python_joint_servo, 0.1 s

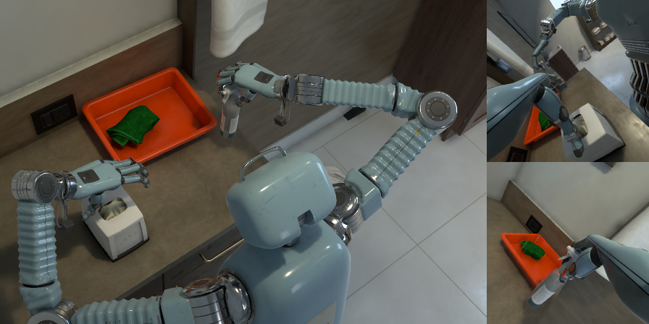R joints 89 109 -64 134 74 -40 47, 528 -209 1027, 16 6 -99, 93 33 17, 24, tips 16 70 128, 25 110 127, 7 111 127, -11 105 122, -28 108 106. L joints 51 69 -1 103 121 -97 -41, 449 197 1008, 0 2 -100, -1 100 2, 108, tips 16 -9 119, 24 -170 118, 7 -171 118, -12 -171 113, -28 -167 91. Torso joints 269. Camera -252 499 2315, 39 -39 -83, -60 -79 9
right.servo_j([1.560, 1.897, -1.117, 2.336, 1.287, -0.694, 0.818])
right.gripper.move(0.024)
right.move_thumb(0.016, 0.070, 0.128)
right.move_index(0.025, 0.110, 0.127)
right.move_middle(0.007, 0.111, 0.127)
right.move_ring(-0.011, 0.105, 0.122)
right.move_little(-0.028, 0.108, 0.106)
left.servo_j([0.897, 1.203, -0.023, 1.790, 2.110, -1.686, -0.713])
left.gripper.move(0.108)
left.move_thumb(0.016, -0.009, 0.119)
left.move_index(0.024, -0.170, 0.118)
left.move_middle(0.007, -0.171, 0.118)
left.move_ring(-0.012, -0.171, 0.113)
left.move_little(-0.028, -0.167, 0.091)
torso.move(0.269)

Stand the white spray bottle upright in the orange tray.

right.servo_j([1.650, 1.810, -1.108, 2.246, 1.365, -0.788, 0.765])
right.gripper.move(0.009)
right.move_thumb(0.016, 0.076, 0.127)
right.move_index(0.024, 0.106, 0.127)
right.move_middle(0.007, 0.109, 0.127)
left.servo_j([0.896, 1.202, -0.023, 1.789, 2.109, -1.686, -0.714])
left.move_thumb(0.016, -0.010, 0.119)
left.move_middle(0.006, -0.171, 0.118)
